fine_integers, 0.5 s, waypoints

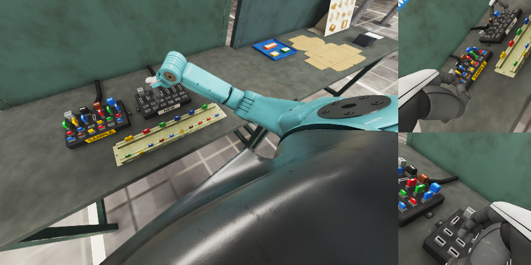R 573 -146 116, 5 26 -97, 100 1 5, 35, tips 15 22 124, 23 72 125, 7 72 125. L 363 303 238, 0 0 -100, -91 42 0, 0, tips 33 -78 95, 29 -110 121, 6 -40 64. Base. Camera 109 -41 528, 43 -33 -84, -61 -80 0
57340,-14645,11619,-20818,-21258,-3277,3516,1518,2208,12406,2349,7202,12549,678,7248,12538,36344,30320,23823,-16894,26474,-30,0,3256,-7816,9467,2866,-10965,12132,565,-3991,6372,0,0,0

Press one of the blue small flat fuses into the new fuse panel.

57444,-14767,11491,-20854,-21073,-3192,3547,1492,2246,12409,2346,7209,12546,674,7241,12540,36479,30244,23788,-16900,26486,8,0,3254,-7843,9473,2857,-10872,12131,548,-4033,6402,-3019,140,258
